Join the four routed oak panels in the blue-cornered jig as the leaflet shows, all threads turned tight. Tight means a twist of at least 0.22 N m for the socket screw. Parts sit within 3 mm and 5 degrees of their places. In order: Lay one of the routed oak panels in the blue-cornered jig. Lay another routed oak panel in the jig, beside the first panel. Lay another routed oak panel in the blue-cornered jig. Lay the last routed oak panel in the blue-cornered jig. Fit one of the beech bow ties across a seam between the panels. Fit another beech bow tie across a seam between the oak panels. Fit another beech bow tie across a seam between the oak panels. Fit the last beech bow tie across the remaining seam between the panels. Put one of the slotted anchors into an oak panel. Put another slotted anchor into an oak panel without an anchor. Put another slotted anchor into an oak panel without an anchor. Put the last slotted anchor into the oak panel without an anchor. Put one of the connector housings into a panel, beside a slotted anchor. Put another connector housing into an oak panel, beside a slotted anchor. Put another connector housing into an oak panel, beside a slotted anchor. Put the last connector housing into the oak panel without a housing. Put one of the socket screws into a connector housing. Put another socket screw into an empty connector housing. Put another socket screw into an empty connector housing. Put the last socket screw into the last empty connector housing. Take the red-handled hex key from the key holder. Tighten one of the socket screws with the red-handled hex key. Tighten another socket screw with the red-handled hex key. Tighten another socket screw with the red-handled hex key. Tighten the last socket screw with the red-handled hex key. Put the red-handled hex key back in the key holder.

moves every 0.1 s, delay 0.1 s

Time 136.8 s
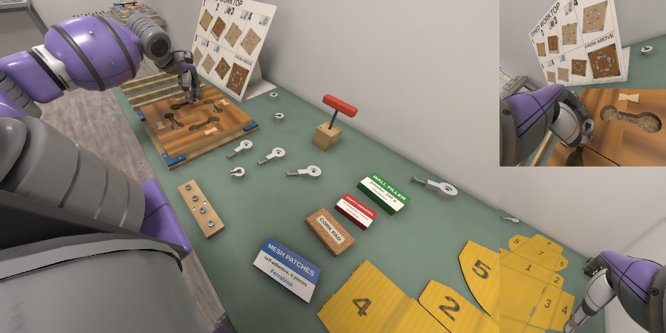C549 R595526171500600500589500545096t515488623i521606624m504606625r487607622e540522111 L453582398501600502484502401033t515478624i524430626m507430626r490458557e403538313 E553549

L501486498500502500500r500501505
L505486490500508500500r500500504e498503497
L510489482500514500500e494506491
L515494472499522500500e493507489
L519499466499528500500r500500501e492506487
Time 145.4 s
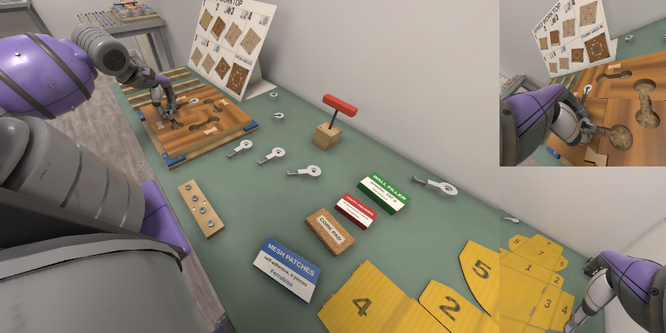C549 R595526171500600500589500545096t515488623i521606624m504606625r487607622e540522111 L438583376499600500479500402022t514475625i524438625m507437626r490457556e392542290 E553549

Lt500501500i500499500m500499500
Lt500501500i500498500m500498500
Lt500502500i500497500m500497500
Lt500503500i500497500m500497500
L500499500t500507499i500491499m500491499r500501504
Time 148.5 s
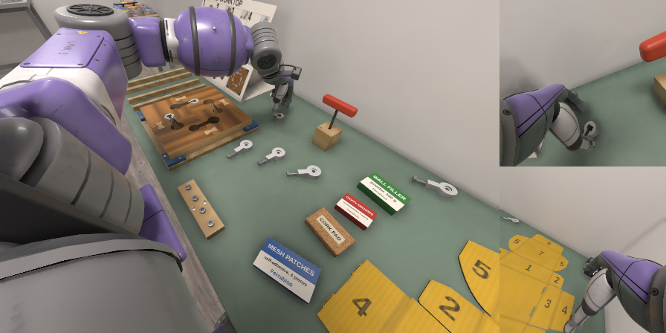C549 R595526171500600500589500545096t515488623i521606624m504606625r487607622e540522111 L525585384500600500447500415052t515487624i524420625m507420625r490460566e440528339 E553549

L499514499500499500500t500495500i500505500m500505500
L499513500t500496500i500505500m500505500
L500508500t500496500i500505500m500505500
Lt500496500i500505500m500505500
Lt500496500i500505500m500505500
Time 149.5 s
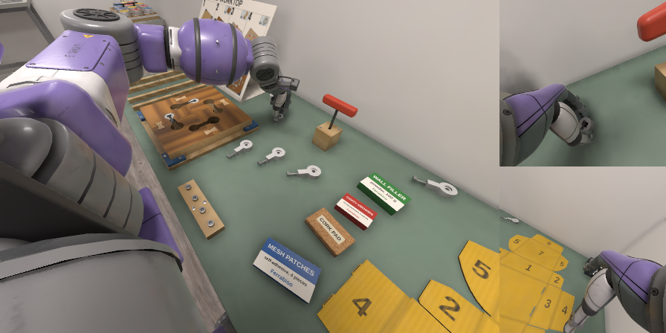C549 R595526171500600500589500545096t515488623i521606624m504606625r487607622e540522111 L524591384500600500448500415025t515475625i524435626m507435626r490460566e441529339 E553549

L500501500t501494498i499502499m499502498r500500499
Lt501489497i499504498m499504497r500500497
Lt501487496i499506498m500506497
Lt501488497m500506498r500500497
L500499500r500500497
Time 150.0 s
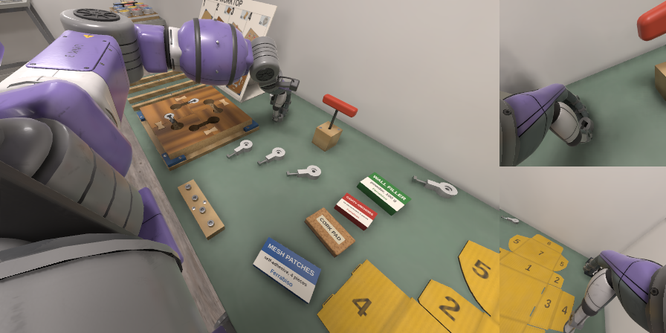C549 R595526171500600500589500545096t515488623i521606624m504606625r487607622e540522111 L524592384500600500448500415022t515473624i524436625m506436625r490460564e441529339 E553549

L500493500
L500486500r500500497
L499476500
L495468500500502500500r500499497
L483470500500509500500
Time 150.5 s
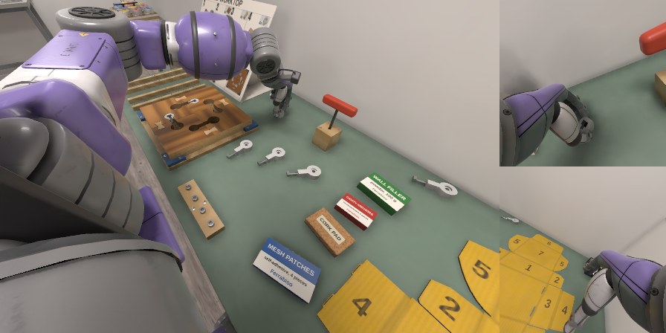C549 R595526171500600500589500545096t515488623i521606624m504606625r487607622e540522111 L524586384501600500448500415022t515473624i524436625m506436625r490460559e440528339 E553549

L469479499500517500500
L455489498500524500500r500499498
L447495498500528500500
L444498499499529500500
L445498499499529500500e472510478
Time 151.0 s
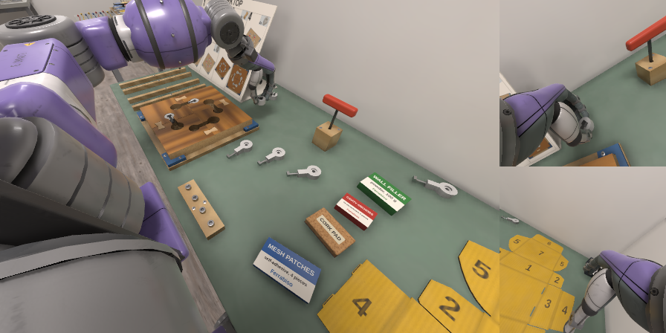C549 R595526171500600500589500545096t515488623i521606624m504606625r487607622e540522111 L506576383501600500422501437022t515473624i524436625m506436625r490458556e422530330 E553549

L449498498500528500500e481510483
L455498498500525500500e487508488
L464502499500520500500
L472506500500515500500
L484510500499509501500
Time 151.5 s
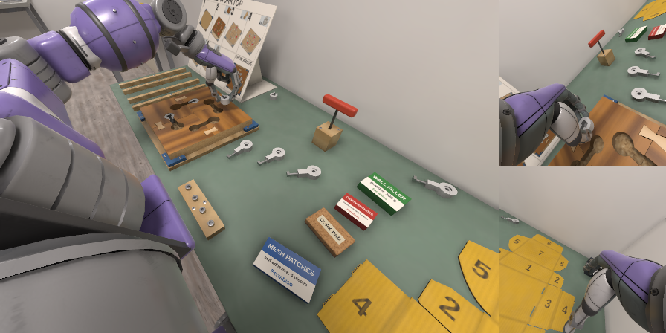C549 R595526171500600500589500545096t515488623i521606624m504606625r487607622e540522111 L482575383501600500403502477022t515473624i524436625m506436625r490458556e412535322 E553549

L494513500499504501500
L499509500
hold
hold
L500500500
hold
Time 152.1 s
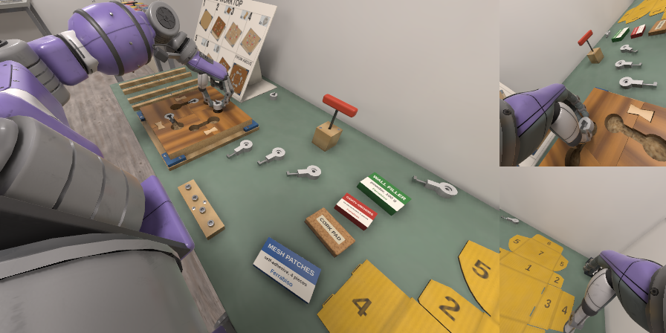C549 R595526171500600500589500545096t515488623i521606624m504606625r487607622e540522111 L476579383501600500401501488022t515473624i524436625m506436625r490458556e411535322 E553549

hold
L499502500500501500500
L498504499500503500500
L499505499
L500506500
L500506500
L500505500
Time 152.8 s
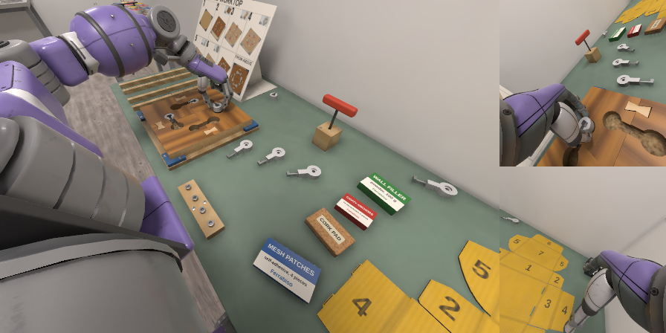C549 R595526171500600500589500545096t515488623i521606624m504606625r487607622e540522111 L475581382501600500400501491022t515473624i524436625m506436625r490458556e411535322 E553549

hold
hold
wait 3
Lt500494499i499503499m500503499
L500499500t501500500i500501500m500501500
Lt500501500i500499500m500499500
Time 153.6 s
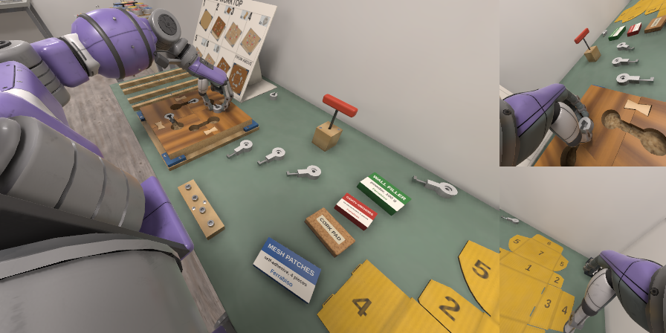C549 R595526171500600500589500545096t515488623i521606624m504606625r487607622e540522111 L475583382501600500400501491023t515473624i524436625m506436625r490458556e411535322 E553549

Lt500501500i500498500m500498500
Lt500501500i500497500m500497500
Lt500502500i500497500m500497500
L500499500t500508500i500491500m500491500r500501504
L500497500t500510500i500489500m500489500r500501505
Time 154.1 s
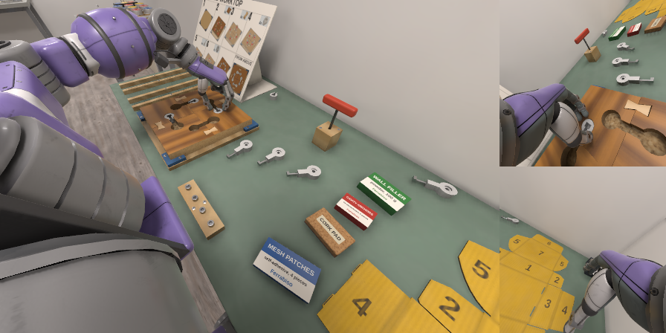C549 R595526171500600500589500545096t515488623i521606624m504606625r487607622e540522111 L475582382501600500400501491030t515476624i524432625m506432625r490458556e411535322 E553549

L500490500t500507500r500500506
L503485499500499500500r500501506
L513486496500492500500i500498500
L524490493499484500500t500501500r500501503
L535496490498476499500
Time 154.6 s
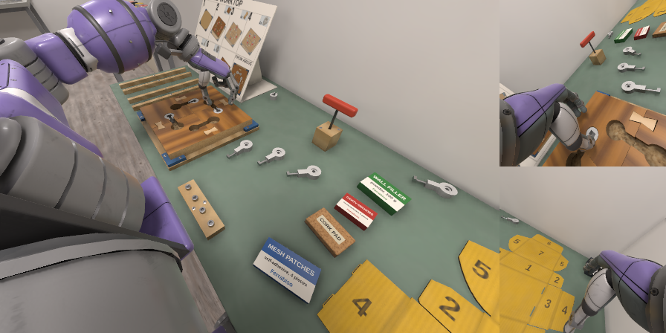C549 R595526171500600500589500545096t515488623i521606624m504606625r487607622e540522111 L479577381501600499402501482048t515485624i524422625m506422625r490460565e411534322 E553549

L544500488498471499500
L548501490498466498500
L546501495498464497500
L542500502498463496500
L538501509499463496500
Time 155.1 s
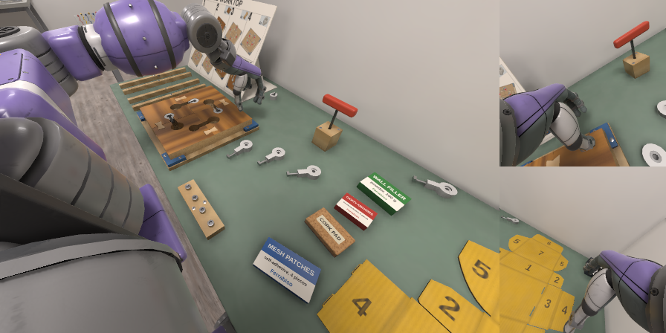C549 R595526171500600500589500545096t515488623i521606624m504606625r487607622e540522111 L502577377505600497428501431049t515485624i524421625m506421625r490460566e415532325 E553549

L532501515499463497500
L529501520499462497500
Re500501500 L525501526500462497500e545491522
L520502530500463497500e547490518
L515500537501462497500e550491515
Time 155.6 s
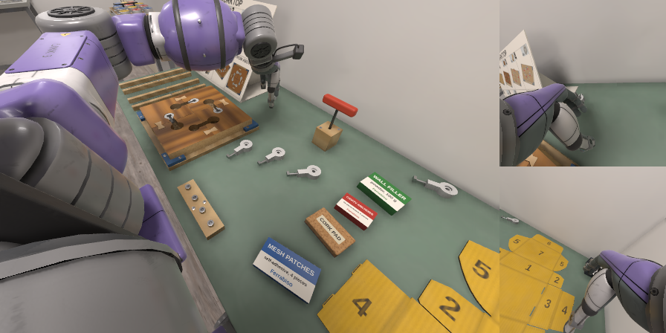C549 R595525171500600500589500545096t515488623i521606624m504606625r487607622e540522111 L519577387511599501489502401049t515485624i524421625m506421625r490460566e435528337 E553549

L511502542501463497500
L506502547502465498500
L502503548502467498500
L500508540502473498500
L499515531501480499500
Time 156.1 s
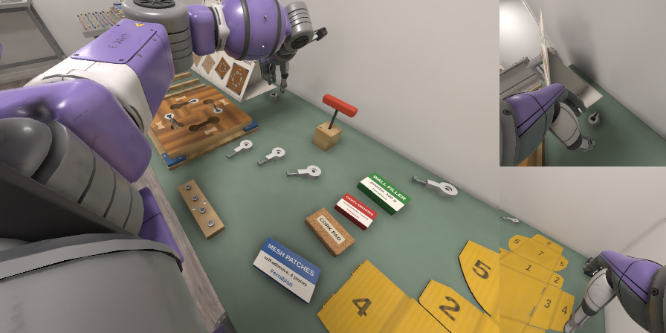C549 R595526171500600500589500545096t515488623i521606624m504606625r487607622e540522111 L524578411513599511550503414049t515485624i524421625m506421625r490460566e463526343 E553549

L499519518501489500500
L499518508501495500500
L498511502
hold
L499501500
